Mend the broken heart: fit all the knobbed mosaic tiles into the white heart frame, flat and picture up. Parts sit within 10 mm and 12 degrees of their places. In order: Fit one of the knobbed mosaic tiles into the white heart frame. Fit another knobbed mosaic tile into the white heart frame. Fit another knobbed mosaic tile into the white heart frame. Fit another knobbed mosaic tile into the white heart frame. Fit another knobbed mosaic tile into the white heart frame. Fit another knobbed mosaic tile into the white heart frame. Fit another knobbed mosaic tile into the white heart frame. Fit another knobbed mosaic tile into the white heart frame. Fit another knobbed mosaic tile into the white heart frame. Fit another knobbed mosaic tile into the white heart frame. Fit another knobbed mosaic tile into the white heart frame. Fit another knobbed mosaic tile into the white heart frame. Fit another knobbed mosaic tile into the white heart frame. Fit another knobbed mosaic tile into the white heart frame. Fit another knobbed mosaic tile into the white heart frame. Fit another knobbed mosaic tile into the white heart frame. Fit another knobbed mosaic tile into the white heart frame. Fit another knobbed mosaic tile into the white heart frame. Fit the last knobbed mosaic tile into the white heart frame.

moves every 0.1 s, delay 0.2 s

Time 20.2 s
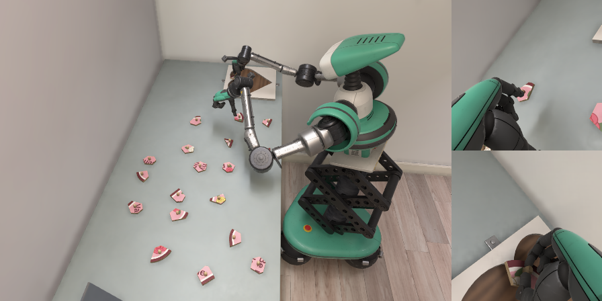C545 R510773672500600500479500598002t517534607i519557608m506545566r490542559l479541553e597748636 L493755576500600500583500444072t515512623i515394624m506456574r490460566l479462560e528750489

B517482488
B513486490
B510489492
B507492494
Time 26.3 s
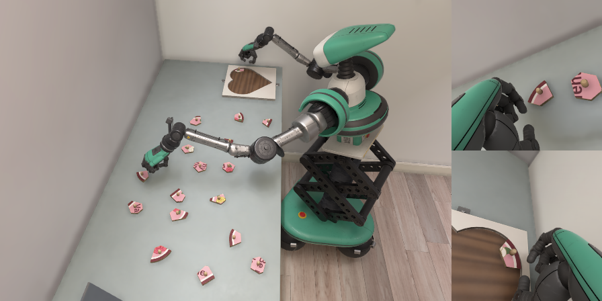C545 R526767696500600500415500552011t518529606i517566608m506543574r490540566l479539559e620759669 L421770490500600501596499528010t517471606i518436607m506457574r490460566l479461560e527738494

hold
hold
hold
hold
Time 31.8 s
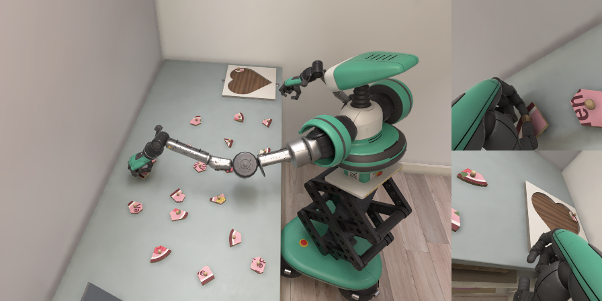C545 R575767608499600501413499550011t518529606i517566608m506543574r490540566l479539559e658776607 L406776495500600501600500503001t518466606i518443608m506456570r490460562l479461556e511741472

R501499489e503493505 L534490528500533500500
Re501498502 L542495535500540500500
L545498538500543500500r499499499l500500499
L546499538501544500500
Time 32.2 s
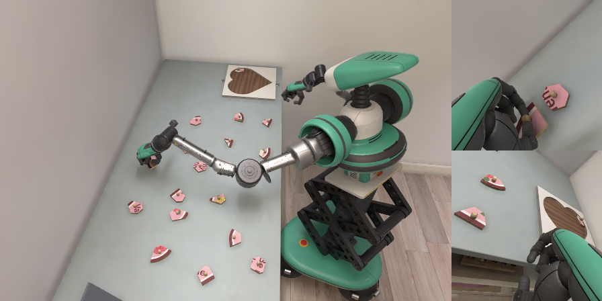C545 R576767600500600501412500547011t518529606i517566608m506543574r490540566l479539559e660772611 L418771505499600500594501465001t517466606i518443608m506456567r491459560l478460554e514740461

L545499538501544500500e503499494
L545499538501544500500
L545499538501544499500
R501500500 L546501537501544499500
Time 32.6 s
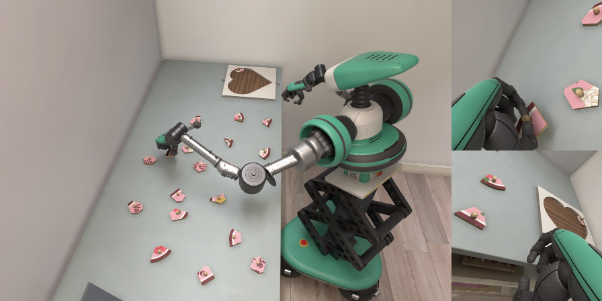C545 R576767600500600500412500547011t518529606i517566608m506543574r490540566l479539559e660772611 L440771523499600500546501411001t517466606i518443608m506456567r490458559l478460554e517740455

L546500538501544499500
L545500538500543499500
L540500535500539500500
R500500500 L535500530500534500500
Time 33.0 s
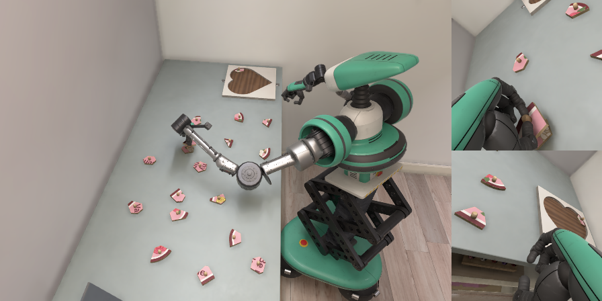C545 R576767600500600500412500547011t518529606i517566608m506543574r490540566l479539559e660772611 L460771539500600500483500402001t517466606i518443608m506456567r490458559l478460554e514747466

L527501522500526499500
L519502515500518499500
L511502509500511499500
L506502505500506500500
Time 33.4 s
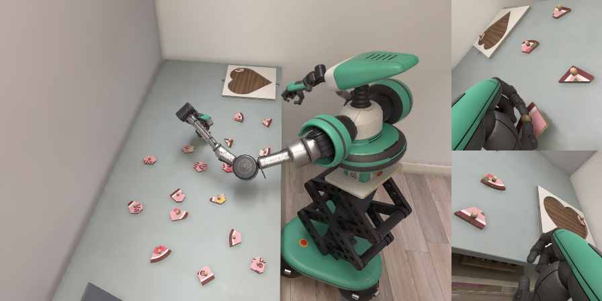C545 R576767600500600500412500547011t518529606i517566608m506543574r490540566l479539559e660772611 L471771549500600500447500415001t517466606i518443608m506456567r490458559l478460554e513749476

hold
hold
L500500500
hold
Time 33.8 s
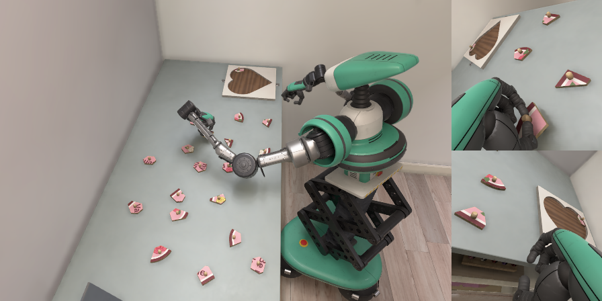C545 R576767600500600500412500547011t518529606i517566608m506543574r490540566l479539559e660772611 L473772551500600500441500419001t517466606i518443608m506456567r490458559l478460554e513750479

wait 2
R500500500 L500500500
R500501500e504498498 L500501500e501496499
Re508494496 Le502492498
Re511490494 Le504489499
Re514488492 Lt500498500i501504498e505487500
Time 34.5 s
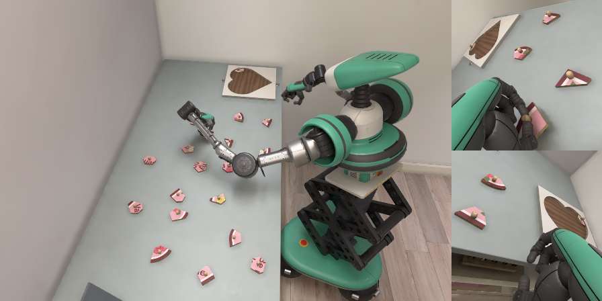C545 R576767600500600500412500547011t518529606i517566608m506543574r490540566l479539559e661771610 L473773551500600500441500419001t517466606i518443608m506456567r490458559l478460554e513748479

Re516485491 Le506485500
Re516483490 Le506483501
Re516482490 Le506483501
Re515482490 Le506483502
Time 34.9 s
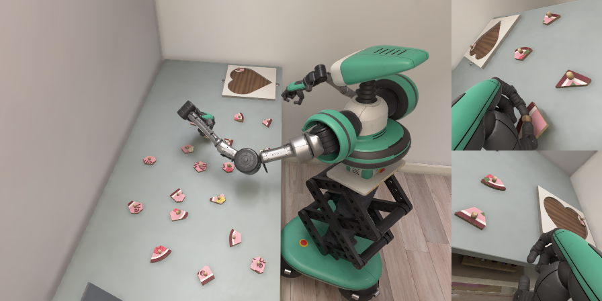C545 R576767600500600500412500547011t518529606i517566608m506543574r490540566l479539559e667764606 L473772551500600501441500419001t517466606i519443608m506456567r490458559l478460554e515741479

Re513483491 Le506483503
R500500500e511484492 L500500500e505484503
Re509486493 Le505486503
R500499500e507489495 L500499500e504489502
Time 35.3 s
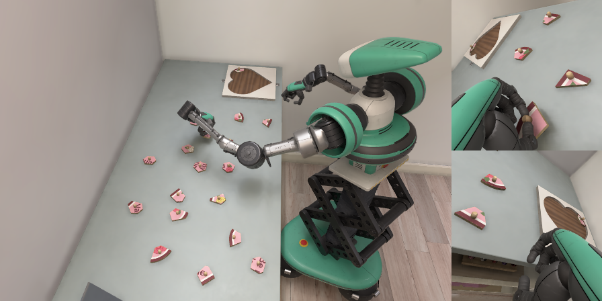C545 R576767600500600500412500547011t518529606i517566608m506543574r490540566l479539559e673757603 L473773551500600500441500419001t517466606i519443608m506456567r490458559l478460554e518734480

Re505492496 L500499500501500500500e502492501
R500499500 L500499500
R500499500
hold
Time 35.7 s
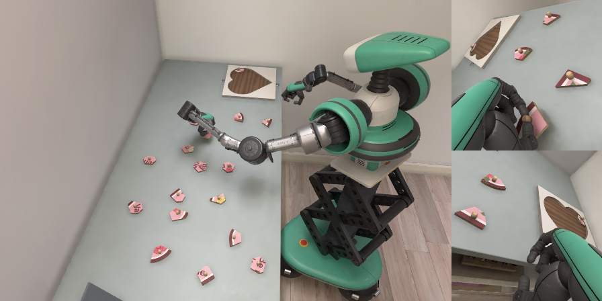C545 R576767600500600500412500547011t518529606i517566608m506543574r490540566l479539559e675753601 L473772551500600501441501419001t517466606i519443608m506456567r490458559l478460554e519730481

hold
hold
hold
B502498497
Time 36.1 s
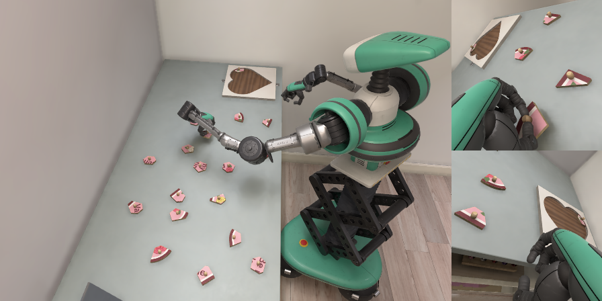C545 R576767600500600500412500547011t518529606i517566608m506543574r490540566l479539559e675753601 L473772551500600501441501419001t517466606i519443608m506456567r490458559l478460554e519731481

B508492488
B516483476
L501500504499500500500 B523475464
B528469455
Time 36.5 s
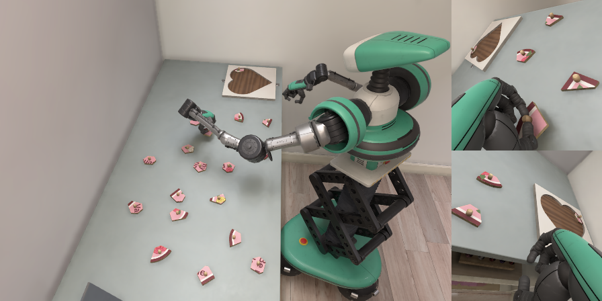C545 R580767606500600501413500550011t518529606i517566608m506543574r490540566l479539559e679753604 L475772560500600502438502422001t517466606i519443608m506456567r490458559l478460554e519730490

B531466450
B531467450
B528470455
B522475463
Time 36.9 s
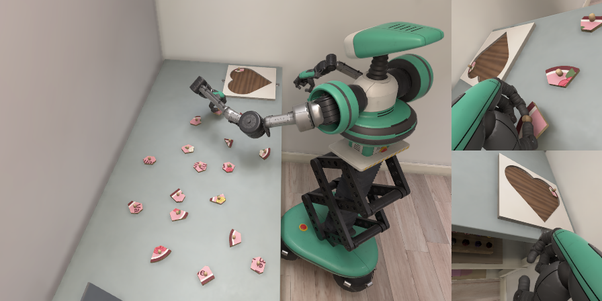C545 R600767634500600500422500562011t518529606i517566608m506543574r490540566l479539559e697753616 L490772604500600501427501431001t517466606i519443608m506456567r490458559l478460554e522730526

B515483475
L500498497 B507493488
B505498494
B509498490
